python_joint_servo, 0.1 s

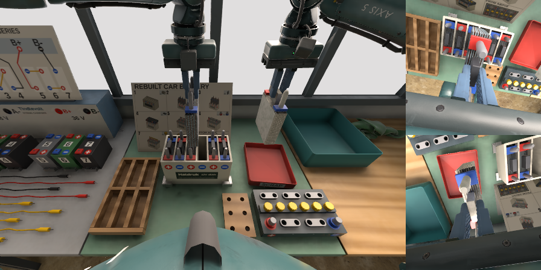R joints 108 38 -90 84 -78 103 -132, 506 -203 347, 1 -2 -100, 0 100 -2, 12. L joints 124 10 -113 75 -54 86 55, 494 28 352, 0 0 -100, -1 -100 0, 12. Torso joints 428. Base. Head 0 43. Camera 114 -1 561, 72 0 -69, 0 -100 0
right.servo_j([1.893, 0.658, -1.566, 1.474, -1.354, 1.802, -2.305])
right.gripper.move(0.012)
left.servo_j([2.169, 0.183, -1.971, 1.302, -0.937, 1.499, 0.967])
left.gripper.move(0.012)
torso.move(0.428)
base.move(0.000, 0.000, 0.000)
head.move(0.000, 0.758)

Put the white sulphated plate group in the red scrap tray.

right.servo_j([1.870, 0.754, -1.602, 1.503, -1.383, 1.768, -2.381])
right.gripper.move(0.000)
left.servo_j([2.133, 0.123, -1.976, 1.283, -0.948, 1.455, 1.001])
left.gripper.move(0.000)
head.move(-0.002, 0.758)
